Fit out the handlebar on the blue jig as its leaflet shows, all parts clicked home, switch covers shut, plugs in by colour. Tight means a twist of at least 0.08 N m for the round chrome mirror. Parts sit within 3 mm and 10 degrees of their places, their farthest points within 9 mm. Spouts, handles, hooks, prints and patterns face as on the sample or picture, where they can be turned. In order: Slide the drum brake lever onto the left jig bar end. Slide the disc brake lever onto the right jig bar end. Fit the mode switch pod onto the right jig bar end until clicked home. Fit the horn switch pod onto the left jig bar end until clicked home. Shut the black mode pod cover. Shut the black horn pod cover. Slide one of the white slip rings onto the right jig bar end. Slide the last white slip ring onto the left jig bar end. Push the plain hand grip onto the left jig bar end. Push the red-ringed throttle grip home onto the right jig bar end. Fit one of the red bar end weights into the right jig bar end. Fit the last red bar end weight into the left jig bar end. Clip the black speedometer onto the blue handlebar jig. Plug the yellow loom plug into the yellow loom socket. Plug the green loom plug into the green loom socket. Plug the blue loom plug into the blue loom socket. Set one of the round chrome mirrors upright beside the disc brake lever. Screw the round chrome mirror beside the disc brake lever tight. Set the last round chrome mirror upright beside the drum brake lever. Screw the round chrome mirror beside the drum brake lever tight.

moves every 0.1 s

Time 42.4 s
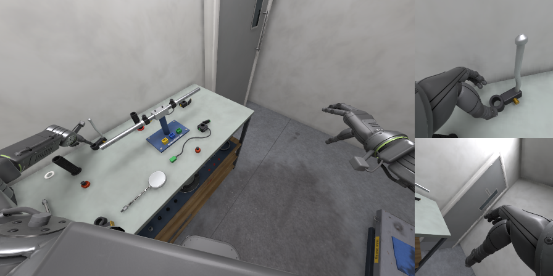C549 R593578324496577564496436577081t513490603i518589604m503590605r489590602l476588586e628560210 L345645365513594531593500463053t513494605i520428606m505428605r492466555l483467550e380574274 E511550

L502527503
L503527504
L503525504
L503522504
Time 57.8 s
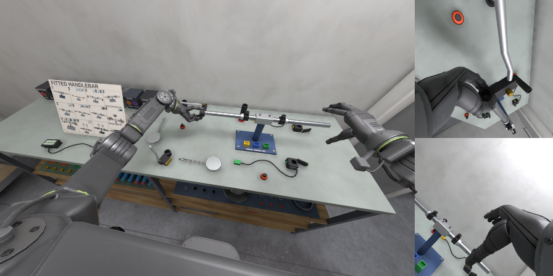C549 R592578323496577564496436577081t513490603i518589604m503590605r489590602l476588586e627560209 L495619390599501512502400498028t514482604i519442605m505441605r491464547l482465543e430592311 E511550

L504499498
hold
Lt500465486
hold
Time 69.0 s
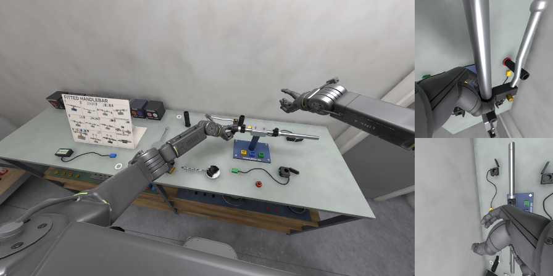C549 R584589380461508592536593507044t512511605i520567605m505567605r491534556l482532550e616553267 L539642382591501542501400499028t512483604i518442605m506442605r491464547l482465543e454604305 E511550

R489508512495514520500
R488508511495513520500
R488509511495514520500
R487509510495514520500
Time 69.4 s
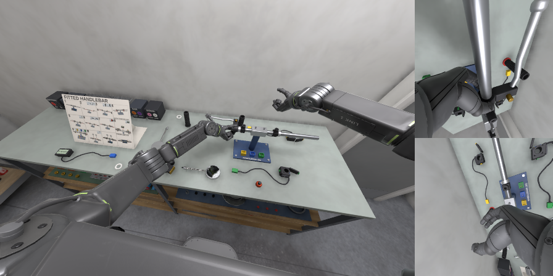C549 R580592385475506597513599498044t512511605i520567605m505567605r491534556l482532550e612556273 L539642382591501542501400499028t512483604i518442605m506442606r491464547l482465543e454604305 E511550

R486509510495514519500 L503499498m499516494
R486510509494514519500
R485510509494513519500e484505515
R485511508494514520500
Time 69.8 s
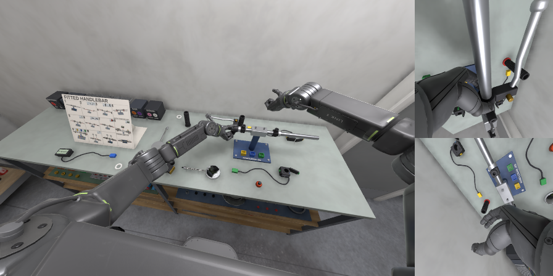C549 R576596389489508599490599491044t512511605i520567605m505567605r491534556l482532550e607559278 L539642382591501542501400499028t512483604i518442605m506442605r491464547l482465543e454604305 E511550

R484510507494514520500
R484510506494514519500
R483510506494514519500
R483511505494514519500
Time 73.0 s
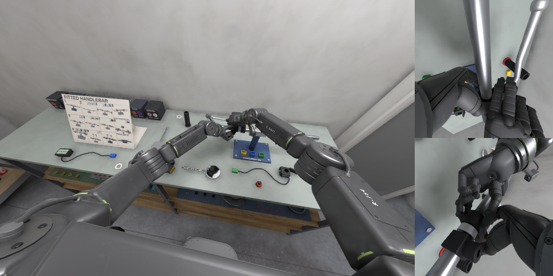C550 R542640391525578558404511526044t512511605i520567605m505567605r491534556l482532550e574583292 L539642382591501542501400499028t512483604i520443605m506442605r491464547l482465543e454604305 E511550

R502499498
hold
hold
hold
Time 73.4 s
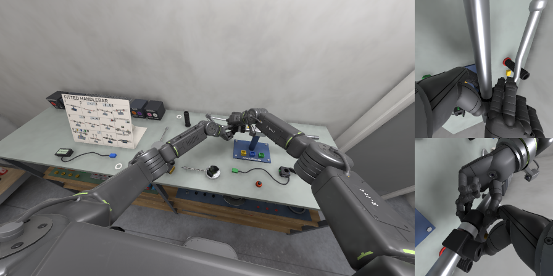C549 R542640391525577558404511526044t512511605i520567605m505567605r491534556l482532550e574583293 L539642382591501542501400499028t514483604i520443605m506442605r491464547l482465543e454604305 E511550

hold
R501498497
hold
hold
hold
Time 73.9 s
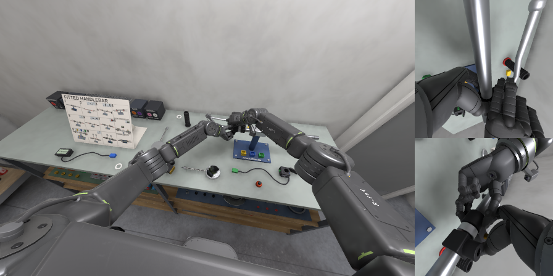C549 R542640391525577558404511526044t512511605i520567605m505567605r491534556l482532550e574583292 L539642382591501542501400499028t514483604i520443605m506442605r491464547l482465543e454604305 E511550

Rt500503500i500497500m500497500
Rt500506500i500495500m500495500
Rm500495500
Rt500505500i500495500m500495500
Rt500504500i500495500m500495500
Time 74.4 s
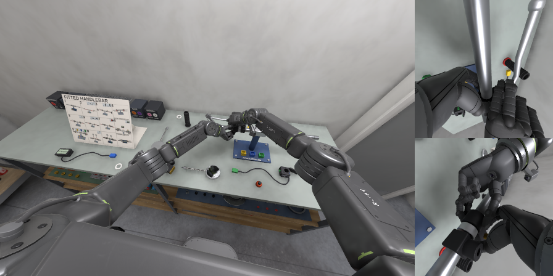C549 R542640391525577558404511526033t513517605i520562605m505562605r491534556l482532550e574583292 L539642382591501542501400499028t514483604i520443605m506442605r491464547l482465543e454604305 E511550

Rt500504500i500495500m500495500
Rt500504500i500495500m500495500
Rt500504500i500495500m500495500
Rt500500499i500494500m500494500
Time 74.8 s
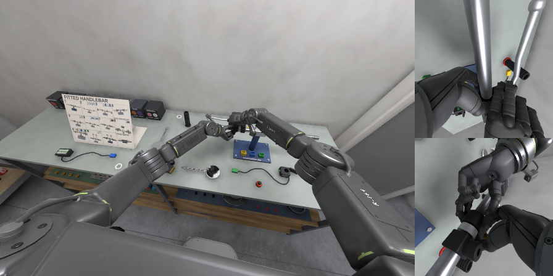C549 R542640391525577558404511526025t513520605i520557606m505557606r491534556l482532550e574583292 L539642382591501542501400499028t514483604i520443605m506442605r491464547l482465543e454604305 E511550

Rt500502499i500498499m500499499
Rt501510498i500496499m500496498r500500499l500500499
Rt501519495i499493497m499493496r500500497l500500498 Lt501463485m499515495
Rt502523493i499489497m499490496
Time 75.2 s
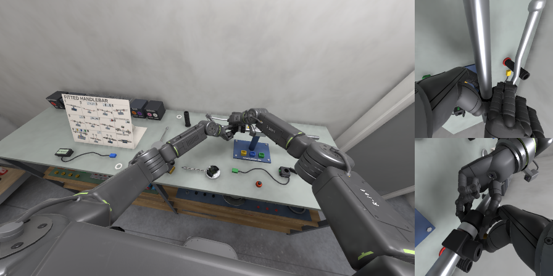C549 R542640391525577558404511526022t513521604i520556605m505556605r491534555l482533549e574583292 L539642382591501542501400499028t514483604i520443605m506442605r491464547l482465543e454604305 E511550

Rt502521493l501500498
Rt501514496i499492498m500493498r500500498l501501498
Rr500500498
Rr500500498l500500498
Rr500500498l500500498
hold
Rr500500498l500500498 L501499498
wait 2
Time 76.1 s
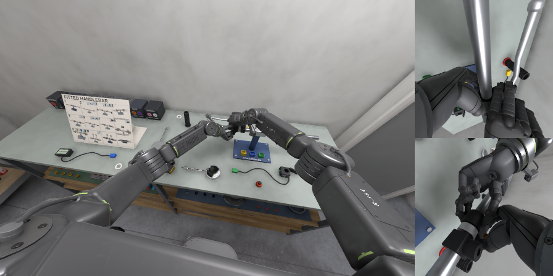C550 R542640391525577558404511526022t513522604i520556605m505556605r492534549l482533544e574583292 L539642382591501542501400499028t514483604i520443605m505442605r491464547l482465543e454604305 E511550

Rr500501499l500501499
Lt500476493i499512496m500509497
Lt500496500i500502500m500502500
L502499499t500501500i500499500m500499500
Rr500501499l500501499 Lt500501500i499499500m500499500
Lt500501500i499498500m500498500
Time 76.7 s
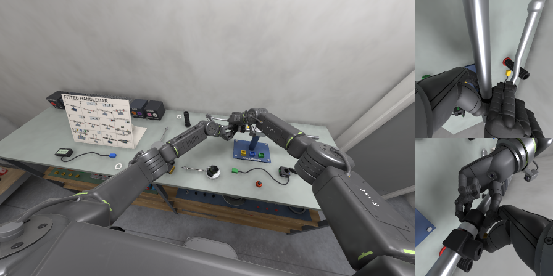C550 R542640391525577558404511526022t513522604i520556605m505556605r492535548l482535543e574583292 L539642382591501542501400499033t514486605i519441606m505440605r491464547l482465543e454604305 E511550

Lt500501500i500497500m500497500
Lt499505499i500493500m500492500r500500501l500500501
Rt501515496i499491497r499501499 Li500493500r500503503l500501503
Rt501514496 Lt499502500i500495500m500496500r500502505l501502505
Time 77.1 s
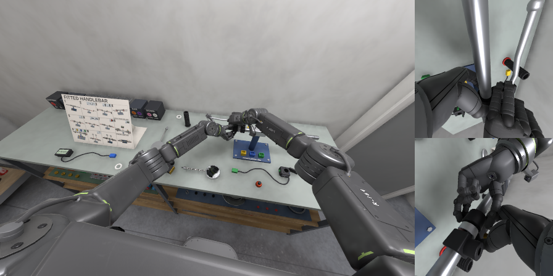C550 R542640391525577558404511526022t513522604i520556605m505556605r491536547l482535542e574583292 L539642382591501542501400499044t513490604i519434606m505433605r492466549l482466544e454604305 E511550

Lr500501503
Lt500498500r500500502l500500502
Lr500500502l500500501
Lt500499500l500500501
Lr500500502
Lr500500502l500500501
Ll500500501
L498498498502500501500l500500501
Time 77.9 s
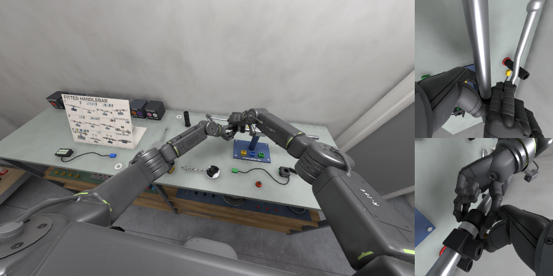C550 R542640391525577558404511526022t513522604i520556605m505556605r491536547l481535542e574583292 L539642382591501542501400499043t513489604i519433606m505433605r492467555l482467549e454604305 E511550

L492498500506500503500l500500501
L487497501511500505500t500496500i501505500m500504500
L484497502513500506500t500490500i501510500m500510500
L486497501512500506500t500497500i500501500m500501500
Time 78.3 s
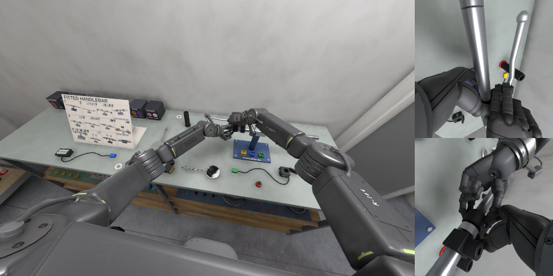C550 R542640391525577558404511526022t513522604i520556605m505556605r491536547l481535542e574583292 L536641383591501542506401489035t513485604i520437606m505437605r492467555l482467550e450604305 E511550

Lt500492499i499503499m500503499r500500499l501500499
Lt501488497i499504498m500504498r500500498l501500498
L499498499t502485496i499509498m500508498r500500497
Lt500504501i500499501m500499501r500500501l500500501
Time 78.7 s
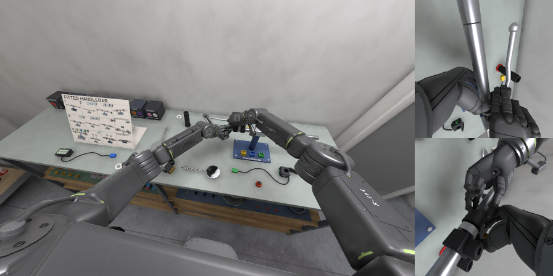C549 R542640391525577558404511526022t513522604i520556605m505556605r491536547l481535542e574583292 L534641383591501542509402483020t513476603i519443604m505442604r492467553l482467548e448605304 E511550

Li501501501m500502501l500500502
Lt500501501i501498501m500499501
Lt501491498i500504499m500504499r500499499l500500499
Lt500499500i500501500m500500501r500500501l500500501
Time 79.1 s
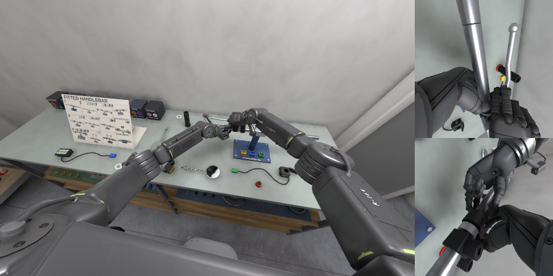C550 R542640391525578558404511526022t513522604i520556605m505556605r491536547l481535542e574583292 L534641383591501542509402483021t513477604i520443605m505443605r492466555l482467550e448605304 E511550

Lt500499500m500500501r500500501l500500501
Lt500495499i500502500m500502500r500500499l500500499
L500499498t501488497i499506499m500505498
Lt501487496i499507498m500506497r500500497l501500498
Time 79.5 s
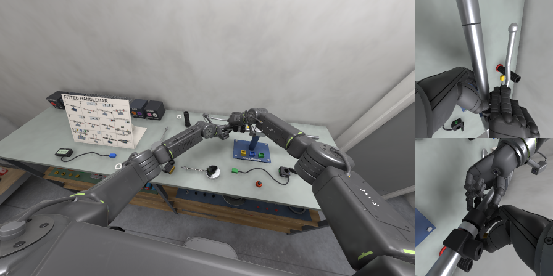C550 R542640391525577558404511526022t513522604i520556605m505556605r491536547l481535542e574583292 L534641383591501542509402483016t513474604i519447605m505445605r492466554l482467549e448605304 E511550

R500498498502500500500 Lt501487497m500506498l501499498
R500497497503500499500 Lt500495499i500501500m500503499r500500498
R500497497504500499500 Lt500494499r500500498l500500498
Lt499497499i500500501m500502500r500500498l500500498
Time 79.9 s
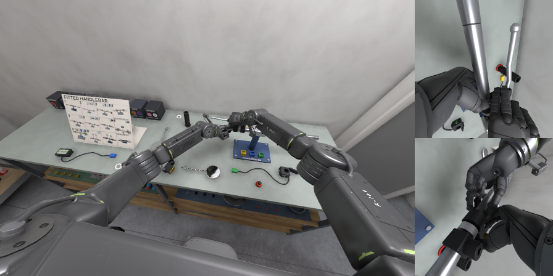C550 R542639391525575561404511527022t513522604i520556605m505556605r491536547l481535542e575583292 L534641383591501542509402483016t513475604i520447605m505445605r492466551l482467546e448605304 E511550

Lt499501500i500498500m500500501
Lr500499500
Lt499501500r500499501l500500502
Lm500500499r500500503
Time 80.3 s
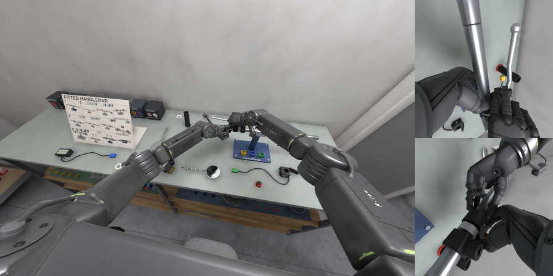C550 R542639391525575561404511527022t513522604i520556605m505556605r491536547l481535542e576583292 L534641383591501542509402483019t513477604i520445605m505444606r492466551l482466546e448605304 E511550

L502499498l500501503
L505499498t500497500i500501500m500501499
L508499497t500496500r500500499l501500500
L511499497t500493499i500503500m500503500l500499498
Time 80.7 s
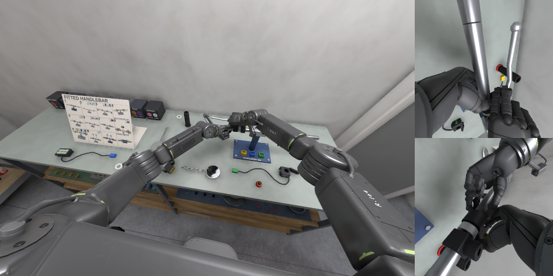C550 R542639391525575561404511527022t513522604i520556605m505556605r491536547l481535542e576584292 L535641383591501542509402483019t514477605i520446605m506445604r492466553l482467548e449605304 E511550

R501499498 L513498496r500500498
Rt501516496i498491498 L515498496t499493498r500500498l500500498
Rt502518495m500492497 L516498496t499494499m499502500r500500498l500500498
Rt502521494i498490498 Lt498495499i500499500r500499498
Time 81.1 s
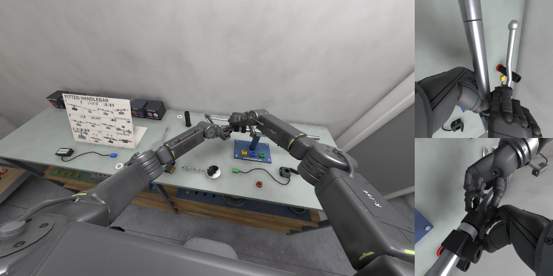C550 R543640391526575561404511527022t513521604i520554605m506555605r491536547l481535542e577584291 L537641383590501543510402483018t515477605i520448605m506445603r492466550l482466545e451605304 E511550

Rt502523493i499491497m499492496 Lt498496499m499501501
Lt498497499r500499501l500500501
Rm499492497 Li500499500
R502498497500500501500 Lt498495499i500501500
Lt498491498i500502499m499503501
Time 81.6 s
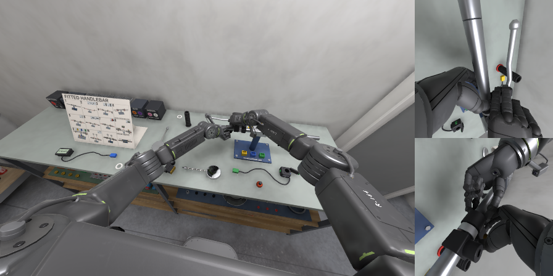C550 R543640391526575561404511527022t513521604i520554605m505555605r491536547l481535542e578584291 L537641383590502543510402483019t515478604i520446605m506445603r492465551l482466546e452605304 E511550

Lt499487497i499504499m499504501r499500498l500499499
Rt502519494i499492497m500493497 L513498496
Rt501508498i499496499m500497499 L506498496t499490498i499500500m499502501r500500499l501500499
Rt500499500i500501500m500501500 L496498496t498498499i501494501m499497502r500500502l501501502
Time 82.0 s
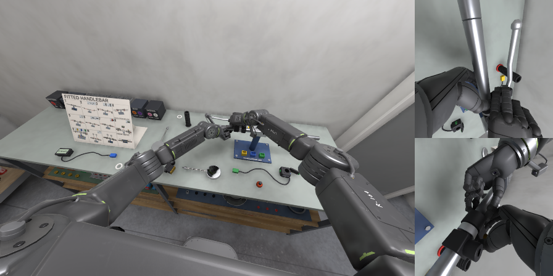C550 R543639391525575561404511527022t513520605i520555605m506555605r491536547l481535542e578584291 L537641383591502542510402483018t515478605i519448604m507445603r491465549l482466545e452605304 E511550

Ri500501500m500501500 L486498487t498505500i501490501m500493503r500500504l500501502
Rt500498500i500501500m500502500 L476498476t498507500i501491501m500492502r500501503e463509489
Rt500497500i500501500m500501500 L471498470t498507500m499494501r500500502l500500501
Rt500495500i500502500m500503500 L474498472m499498500r500500502l500500501
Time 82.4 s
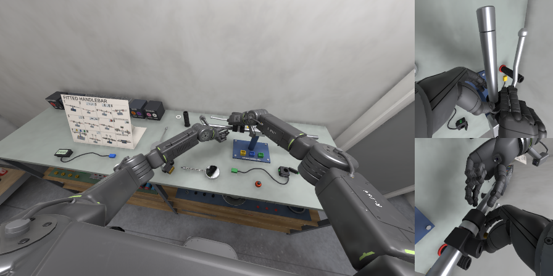C549 R542639391525575561404510526028t513519604i520559606m506559606r491536547l481535542e576583292 L529641378591502542510402483032t513483605i520438606m506437605r492466553l482467547e439608301 E511550

Rt500492500i500508500m499508500r500500501l500499501 L483499480t500501500l500500501e480509487
Rt500494500i500508500r500498505l501498504 Ll500500501
R498489490m500505500r500499504l501498504 Lr500500501l501500501
R494477480i500501500r500498506l501499505 Ll501500501
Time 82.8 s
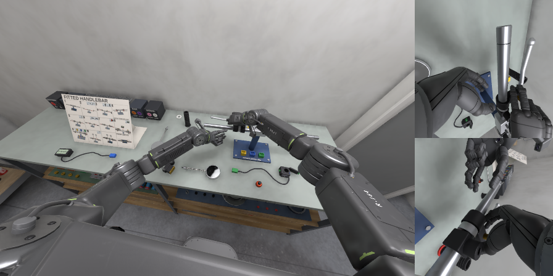C550 R542639391525575561404510527042t512512604i520567606m505567606r491535550l482533546e577583291 L525641373591501542509402483034t513484605i520438606m506437605r492465554l482467548e435610298 E511550

R492469473 Lr500501501
R491469471r500499504l500500503 Ll500500501
R493476478
hold
